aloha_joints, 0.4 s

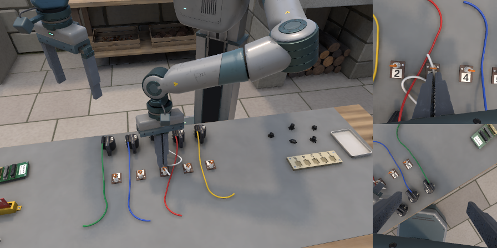R joints 94 11 -79 64 -92 103 -126, 721 -41 1093, 0 0 -100, 0 -100 0, 128. L joints 88 30 -108 96 73 -73 -55, 667 180 856, 19 11 -98, 80 -59 9, 3. Torso joints 728. Camera 1080 514 1498, -63 -38 -68, -52 85 1
[1.541, 0.528, -1.887, 1.670, 1.278, -1.277, -0.967, 0.03, 1.646, 0.187, -1.376, 1.124, -1.597, 1.790, -2.201, 1.00, 0.728]

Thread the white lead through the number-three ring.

[1.541, 0.536, -1.883, 1.655, 1.295, -1.270, -1.010, 0.00, 1.646, 0.187, -1.375, 1.125, -1.597, 1.791, -2.201, 1.00, 0.728]
